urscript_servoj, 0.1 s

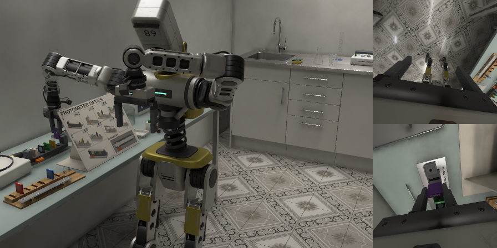R joints 135 69 92 77 59 53 -133, -39 -686 913, 0 0 -100, 3 100 0, 35. L joints 124 29 -101 86 -61 98 -124, 448 126 1216, 0 0 -100, 0 -100 0, 110. Torso joints 472. Base. Camera 1479 832 1639, -84 -44 -32, -46 89 0
servoj([2.3582, 1.1986, 1.6034, 1.3419, 1.0366, 0.9200, -2.3264]) # right
rq_move(174) # right
servoj([2.1689, 0.5127, -1.7689, 1.5022, -1.0619, 1.7117, -2.1664]) # left
rq_move(0) # left
set_torso([0.472])
set_base([0.000, 0.000, 0.0000])

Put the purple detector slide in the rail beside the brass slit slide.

servoj([2.3470, 1.2531, 1.6681, 1.3002, 1.0073, 0.8626, -2.3036]) # right
rq_move(197) # right
